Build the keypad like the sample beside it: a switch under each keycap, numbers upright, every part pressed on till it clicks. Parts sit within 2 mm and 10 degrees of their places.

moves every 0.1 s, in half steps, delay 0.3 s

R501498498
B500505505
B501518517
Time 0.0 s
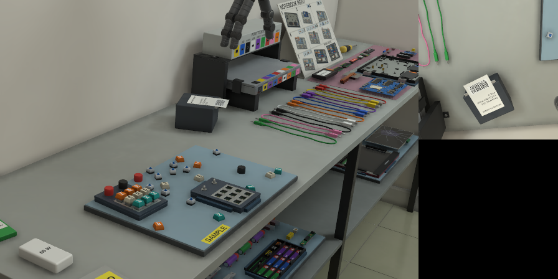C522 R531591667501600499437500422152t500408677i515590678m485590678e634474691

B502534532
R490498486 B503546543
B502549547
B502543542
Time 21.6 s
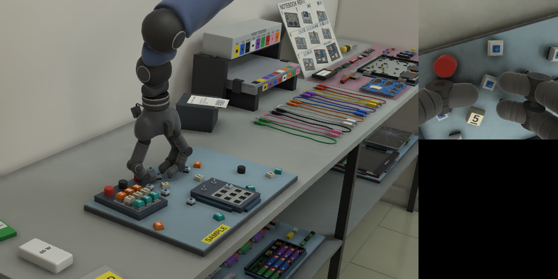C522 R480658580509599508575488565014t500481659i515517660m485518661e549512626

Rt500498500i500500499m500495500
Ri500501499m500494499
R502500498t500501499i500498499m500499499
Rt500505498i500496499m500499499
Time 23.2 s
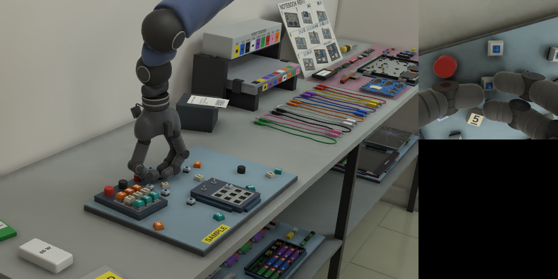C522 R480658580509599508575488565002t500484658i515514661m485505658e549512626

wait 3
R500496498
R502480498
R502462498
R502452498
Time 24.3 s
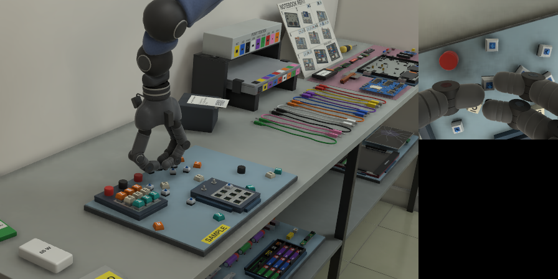C522 R481650580509599508575488565002t500485659i515514661m485505658e551507627

R593490468500484500500e518474520
R599494466500482498500
R599496464500482498500
R599500466500482498500t500504498i500493496
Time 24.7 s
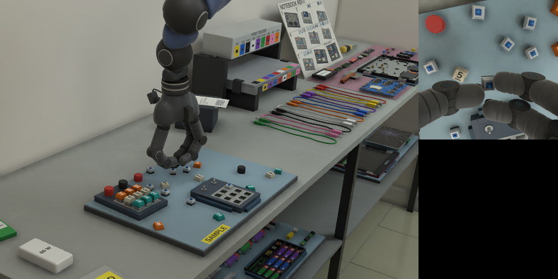C522 R495647575508599509569488571002t500485659i515514661m485505658e555501632

R597504468500484498500
R587508471500486498500
R572510474500488498500e500500500
R546520481500490498500
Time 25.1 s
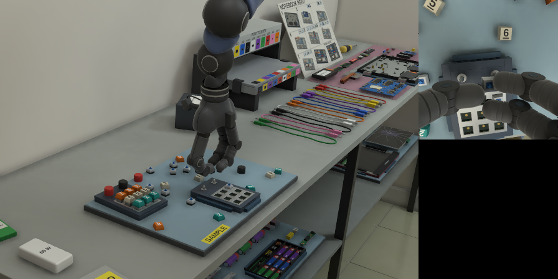C522 R516647569506599510559488580002t500485659i515514661m485505658e558498635

R525528489
R512522495
hold
hold
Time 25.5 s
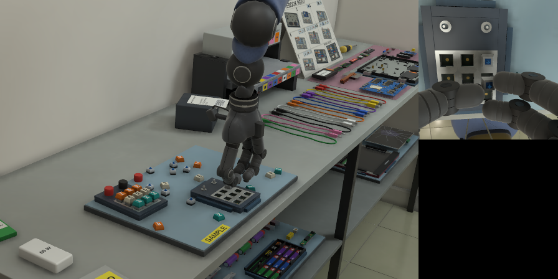C522 R527651565506599510554488584002t500485659i515514661m485505658e557499635

hold
R500500496502500500500
R500504496504498500500
R500508498
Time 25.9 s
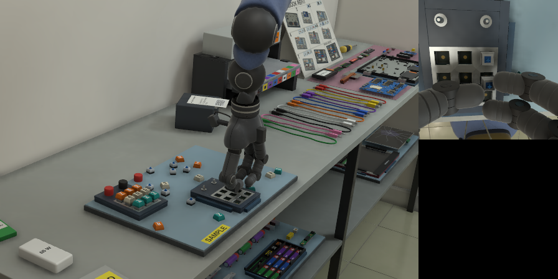C522 R527653565507599510554488584002t500485659i515514661m485505658e557500635

R500508498
R500506500i500492495m500499500
R502506498
R502504498
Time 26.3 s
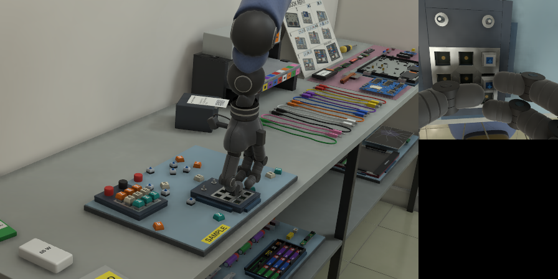C522 R527654565507599512553486584002t500485659i515514661m485505658e556501633

hold
hold
Rt500503498i500494497
Rt500501499i500498499
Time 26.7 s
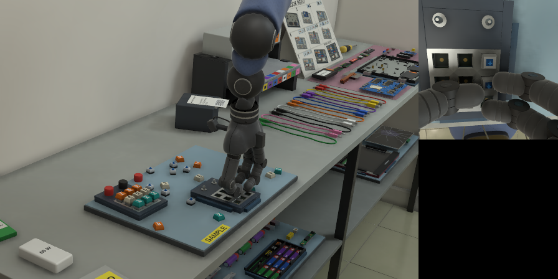C522 R527655565507599512553486584002t500484659i515513660m485504658e555502633

Rt500499500i500501500m500501500
Rt500498500i500502500m500503500
Rt500496500i500504500m500504500
R500500498t500497500m500508501
Rt500499500i500501500m500509501
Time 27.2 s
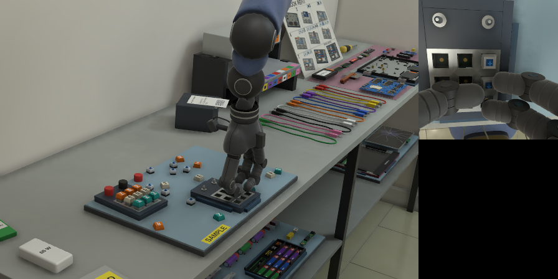C522 R527655565507599512553486584002t500484659i515514660m485504658e555502633

Rm500508502
hold
hold
hold
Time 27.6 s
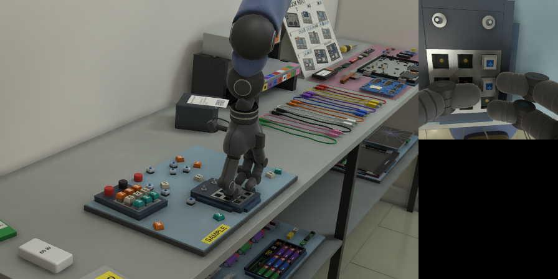C522 R527656565507599512553486584011t500481659i515517660m485513659e555502633

hold
R502496498
R502484500
R502474504e511478507
R506478517489500507500e535474545
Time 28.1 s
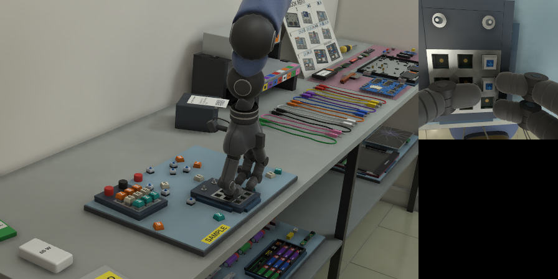C522 R527656565507599512553486584012t500481659i515516660m485516660e555502633

R511492529477500514500e560492596
R509508527479500512500e550514589
R503518510
R495526492
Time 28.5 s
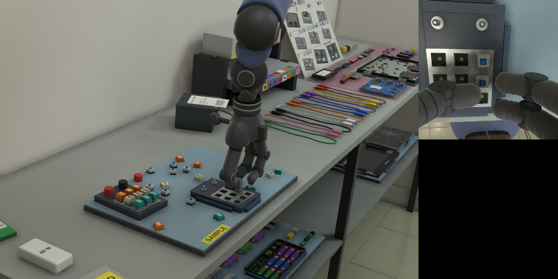C522 R528652569502600505553495584012t500481659i515516660m485516660e562498642

R492528485t500500501
R497526490t500497504
Rt500494507
Rt500491509
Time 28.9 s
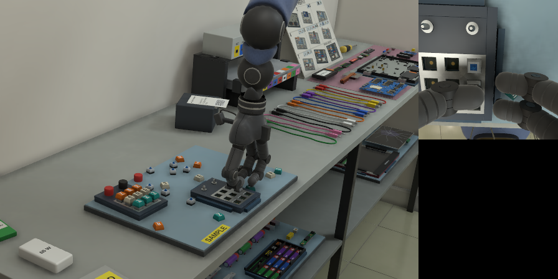C522 R527655569499600500553501585006t500487652i515516660m485516660e563501647

Rt500490510
R502514500t500487512i500502500m500502500
R498486500502504498500t500485513
R492454501502510498500t500483514m500502500
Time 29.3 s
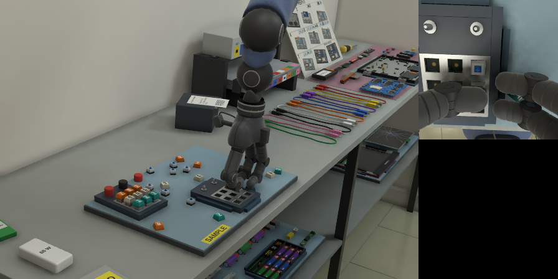C522 R527656569499600499553501585006t500488651i515516660m485516660e563502647

R472452505502528498500t500485510
R451468513502548500500t500499500e504494504
R430484523500568500500t500507495e498514504
R415488529500582500500t500509494e495526507
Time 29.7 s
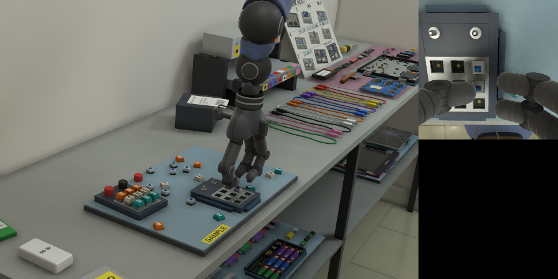C522 R524649570500600500561500579023t500472665i515518660m485518660e565498648

R409492532500588500500e491536507
R407496530500588500500t500503498e486540501
R409496530500588502500
R409500530502588502500
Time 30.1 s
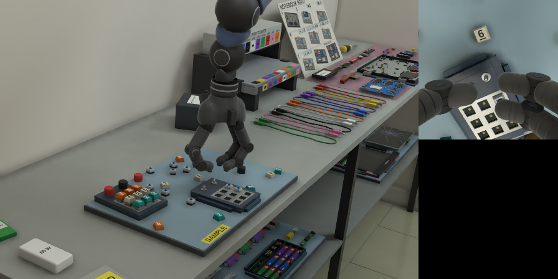C522 R508647576500600500593500536016t500479660i515518660m485518660e564502649

R409502530502588502500
R409506530500586502500
R420508526500578502500e478544482
R434510523502566502500e478540478
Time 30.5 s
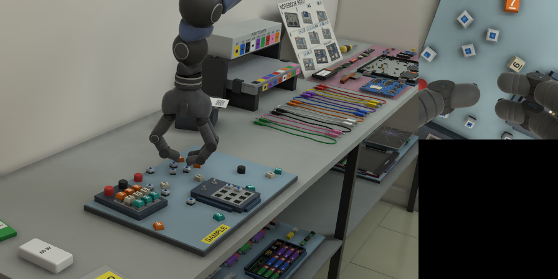C522 R488647582501600500596499473015t500480659i515518660m485518660e561511647

R455524513502544502500e480544482
R475538507502526502500e485544488
R490530501
R496510498
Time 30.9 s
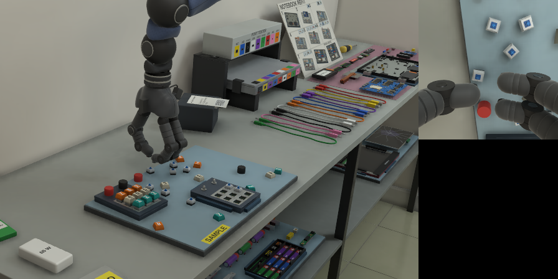C522 R474651587501600500573499432015t500480659i515518660m485518660e556520644

R502498498500500502500
hold
hold
R500510498
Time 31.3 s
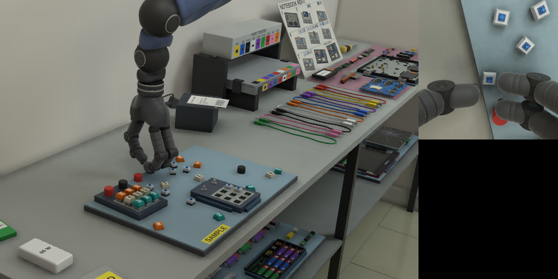C522 R472655588501600500570500428015t500480659i515518660m485518660e555523643

R500518498
R500518496
R500508496
hold
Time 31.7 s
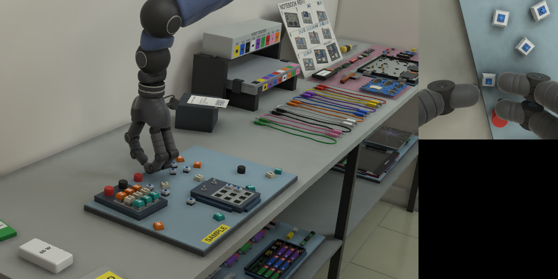C522 R473657588500600500570500428015t500480659i515518660m485518660e555525643

hold
hold
hold
Rt500504500i500496500m500496500
Rt500505500m500495500
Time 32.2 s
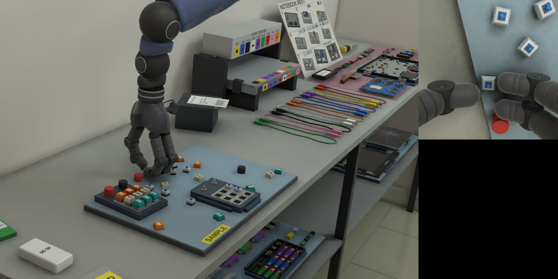C522 R472658588500600500570500428015t500480659i515518660m485518660e555526643

Ri500495500
Rt500504500i500495500m500495500
Rt500499500i500500501m500495500
Rm500495500
Ri500501499m500495500
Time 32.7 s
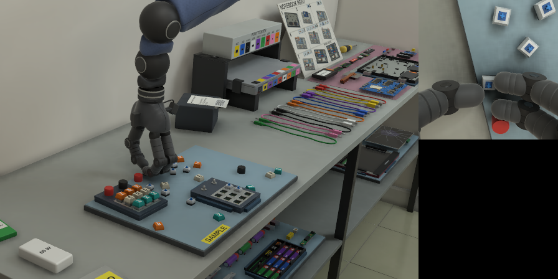C522 R472658588500600500570500428007t500484659i515514660m485513660e555526643

Rt500503499i500497499m500500499
Rt500505498i500496498m500500499
Rt500505500i500495500m500499500
Rt500501499i500498499
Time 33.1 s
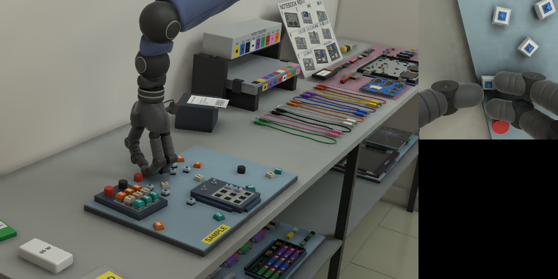C522 R472658588500600500570500428004t500484659i515514660m485508660e555526643

Rt500503498i500497498m500497500
R502494498t500505496i500495496m500497498
R504462498t500505497i500495497
R511432493500498500500t500505497i500494497m500497499
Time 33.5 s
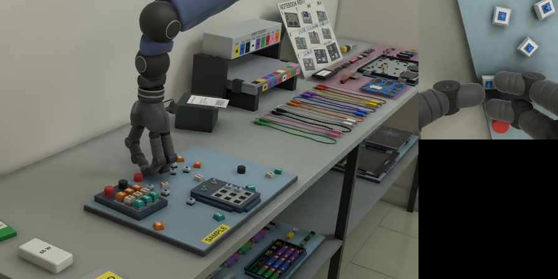C522 R472658588500600500570500428003t500485659i515514661m485507660e555526643

R534438478500494500500
R560466462500492500500e514476515
R583486449500490500500e514484517
R594490442500488500500e514486517
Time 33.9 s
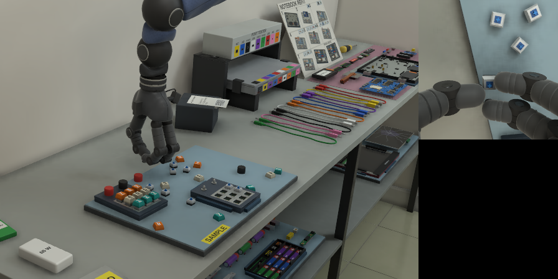C522 R475648586500600500571500430001t500485659i515515661m485504658e557519645

R602494437500486498500e512492515
R602498437500486498500e507498509
R602502437500486498500e505502508
R602506439500488498500e500506502
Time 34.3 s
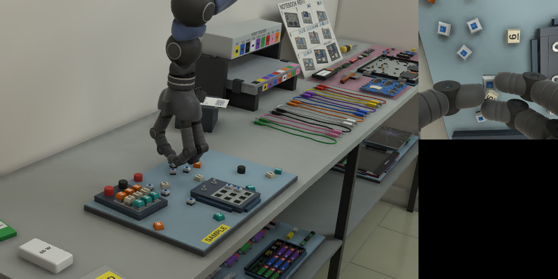C522 R494646575499600500577501436001t500486659i515515661m485503658e561515649

R591508444500488498500e498510502
R574512454498490498500e496512496
R549524469
R526530483500496498500
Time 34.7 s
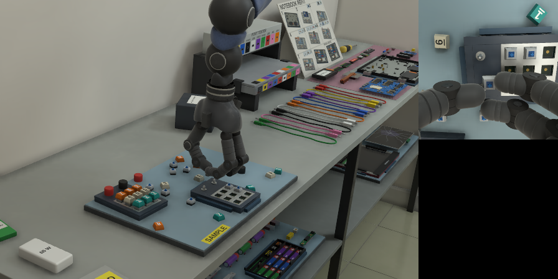C522 R515648564499600501582501443001t500486659i515515661m485503658e561515650

R509522493
hold
R502500498
hold
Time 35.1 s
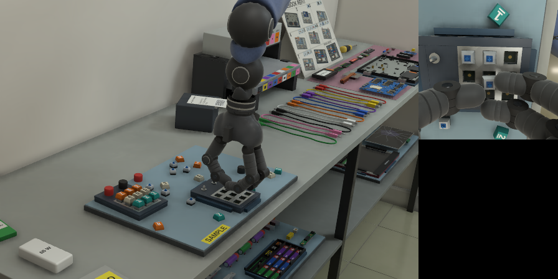C522 R521653560500600500584500446001t500486659i515515661m485503658e560519648

hold
hold
R498500498500502500500
R496504498500506500500
R498506498500508500500
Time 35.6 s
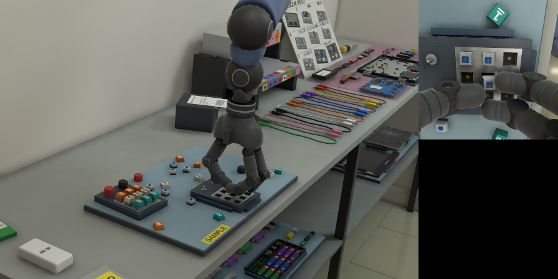C522 R522653560500600500584500446001t500486659i515515661m485503658e560519649

R500506498
R500506498
R500506496
R500504496
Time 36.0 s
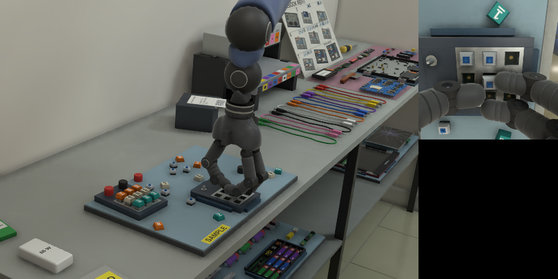C522 R521654560500600500582500443001t500486659i515515661m485503658e560520649

hold
hold
Rt500503499i500494498
R502500498t500501499i500498499
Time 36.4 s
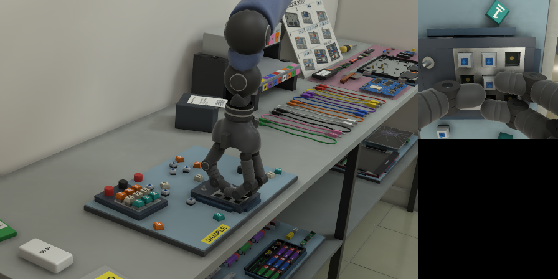C522 R521656560500600500582500443001t500486659i515515661m485503658e559521648

Rt500499500i500501500m500501500
Rt500498500i500503500m500503500
R500500498t500496500i500504500m500504500
Rt500497500m500511501
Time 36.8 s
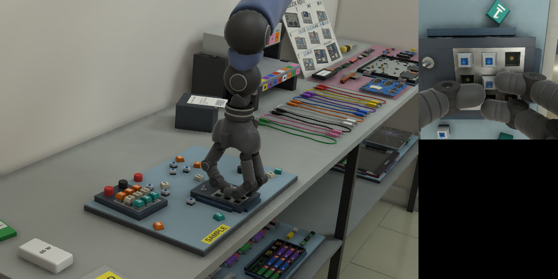C522 R521656560500600500582500443001t500485659i515515661m485503658e559521649

Ri500500499
Rm500508502
Rm500504501
Ri500499500
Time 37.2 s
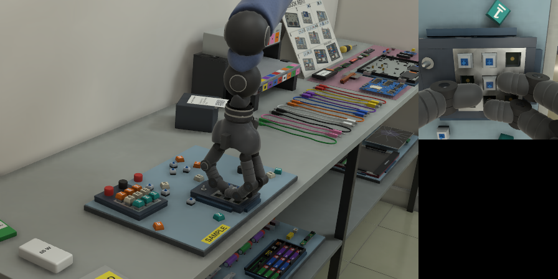C522 R521656560500600500582500443010t500482659i515518661m485510659e559521649

hold
Rm500501500
R502494498
R504482498
R508472495
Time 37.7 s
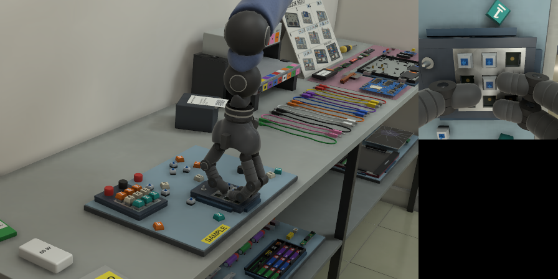C522 R521656560500600500582500443012t500482659i515517660m485516660e559521649

R521480492
R533494491
R525510493
R508518497
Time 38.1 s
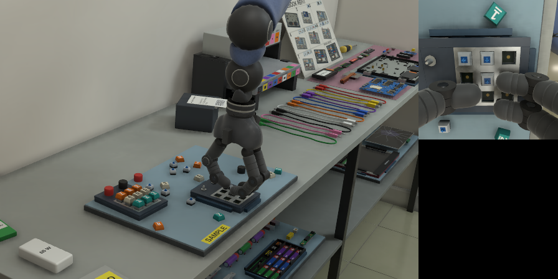C522 R523652559500600500582500443012t500482659i515517660m485516660e560519649

R496526500
R492528503
R496526502e498518502
Rt500496506e498512500
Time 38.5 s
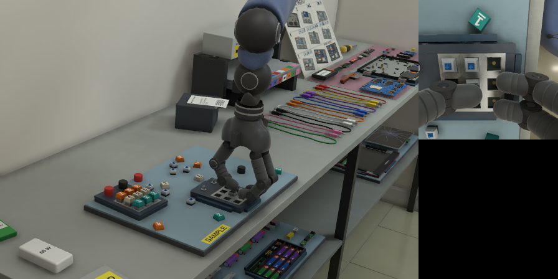C522 R525655559499600500582501443010t500484655i515517660m485516660e560521650

Rt500494509
Rt500493510
R502512498t500489511i500502500m500502500
R500482496t500488512
